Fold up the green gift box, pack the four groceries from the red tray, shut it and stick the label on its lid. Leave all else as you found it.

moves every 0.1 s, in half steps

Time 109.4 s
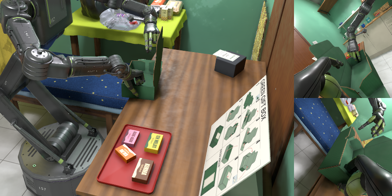C535 R495698543535593494526496596004t512532624i523550625m503551625r490543556l478542551e411634486 L507678607501585447499553585096t515512623i524394624m506393626r490460567l479461560e457650706

R502496501500510500500i497488495m502487493
R502498501500512500500
R502498501498510499500
R500498500498508499500
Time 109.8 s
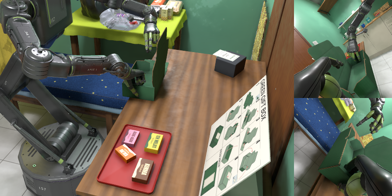C535 R495698543535593491534496594004t512532624i524550625m502551625r490543556l478542551e412633486 L507678607501585447499553585096t515512623i524394624m506393626r490460567l479461560e457650706

R500498500500508500500i496488494m503486492
hold
R497496500501504498500
R497498500m499488493
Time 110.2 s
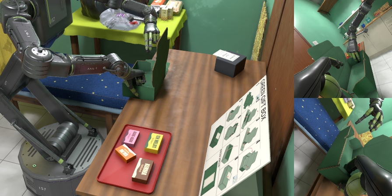C535 R496698543534593490537496593003t513532624i524550625m507551625r490543556l478542551e411632485 L507678607501585447499553585096t515512623i524394624m506393626r490460567l479461560e457650706

hold
hold
Rt503525490i496489495m498489494
R498496499t501512497i498495498m499495498
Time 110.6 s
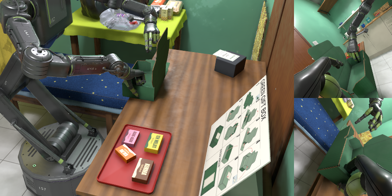C535 R495698543535593490538496592004t513532624i523550625m505552625r490543556l478542551e411633485 L507678607501585447499553585096t515512623i524394624m506393626r490460567l479461560e457650706

R497496497t500499500i500501500m501500500
Rt500497500i501502500m501502500
R497496497t500496500i501505500m501504500
Rt501492500i501516501m500515499r500499502l500499501
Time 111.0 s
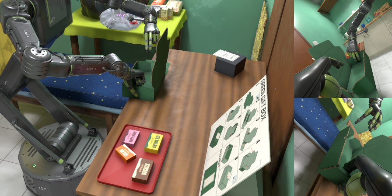C535 R495698542535593490538496592011t513528624i524554625m507555626r490543556l478542551e411632485 L507678607501585447499553585096t515512623i524394624m506393626r490460567l479461560e457650706

R497496497t502493500i500514500r500498506l501498505
R497490497t502498500i499509500m500508500r500499504l501499503
R494464498505500507500t501501500i499505499m500504500r500498506l501499505
R493436499509504514500t500498500i500507500m500506500r500499505l500500503e498472493
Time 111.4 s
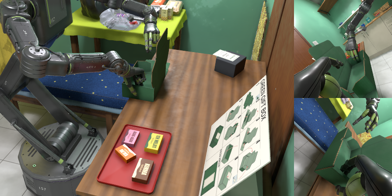C535 R494693541531595492538495592028t515524624i524567625m507567625r490541562l478540556e410631485 L507678607501585447499553585096t515512623i524394624m506393626r490460567l479461560e457650706

R493432499514510518500t500493500i500511500m500510500e498470493
R493444502517516520500t500496500i500506500m499506500l500500502e503474497
R495458512513522519500t500490500i500510500m499510500r500500501e507480501
R499470526508528515500m500507500e516478506
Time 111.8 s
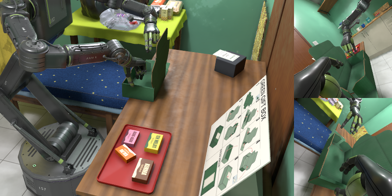C535 R493682543518598499552492585047t515516624i524578625m506578625r490540565l478540559e411625484 L507678606501585447499553585096t515512623i524394624m506393626r490460567l479461560e457650706

R503480542502532510500l501499501
R505488552496532505500 L499496502
R507492559495534503500
R507494559496536505500
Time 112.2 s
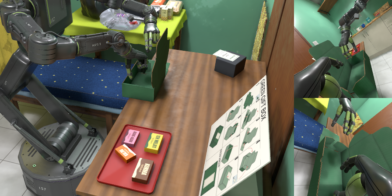C535 R495680555512599493571496570055t514512624i524582625m507582625r490540566l479539559e418620487 L507677607501585447499553585096t515512623i524394624m506393626r490460567l479461560e457650706

R509502553496532505500
R510514546496528502500
R513540530499520502500
R515566516
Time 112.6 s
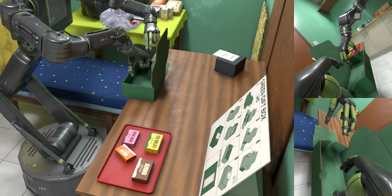C535 R497684563508599489582499557055t515512624i524582625m507582625r490540566l479539559e427623495 L507678607501585447499553585096t515512623i524394624m506393626r490460567l479461560e457650706

R510582506500502500500e514540520
R503580500
R494560498
R490538496
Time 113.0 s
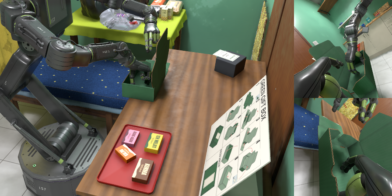C535 R499701564508599489583500556055t515512624i524582625m507582625r490540566l479539559e428632498 L507678607501585447499553585096t515512623i524394624m506393626r490460567l479461560e457650706

R488530495
R485534492
R487536491
Rt502499501
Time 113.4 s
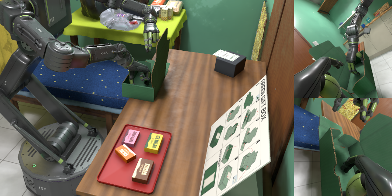C535 R498702564510599490583497556054t513513624i523582625m507582625r490540566l479539559e428634498 L507677607501585447499553585096t515512623i524394624m506393626r490460567l479461560e457650706

hold
R489536491
Rt503498501 L501500496500498500500t500495501i500505501m500506500
Ri502499501 L505500497503490503500t500488501i500512501m500512500
Rt504498501 L511502496506482505500t500488501i500513501m500511500
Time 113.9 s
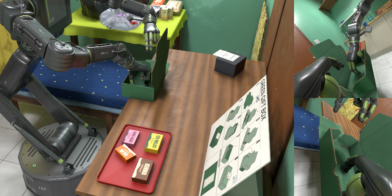C535 R498702564510599490583497556054t514513624i523582625m507582625r490540566l479539559e428633498 L507678607502586448494552585087t516504624i524403626m506402626r490460567l479461560e457650707

L512500495506480505500t499487500i500511500m500511500
Rt504498501i502499501 L511500494506480505500t499488500i500511500m500512500
L512500495508478507500t500487500i500511500m500512500
Rt504497501 L514502496508478507500t500486500i500511500m500512500
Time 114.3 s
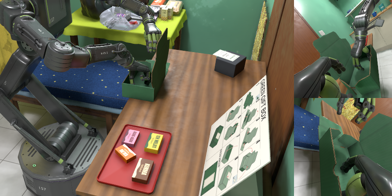C535 R498702564510599490583497556054t514513624i523582626m507582625r490540566l479539559e428633498 L510678606506588453480547586061t515491624i524416626m506414626r490460567l479461560e457647708

Ri502500501 L514502496506478505500t500494500i500506500m500508500
Rt504497501 L512502495506480505500t500496500i500502500m500503500r500500499l500499499
Ri502500500 L511502494508480507500i500505500m500505500l500499500e511476499
L511500494506478508500t500497500e511476499
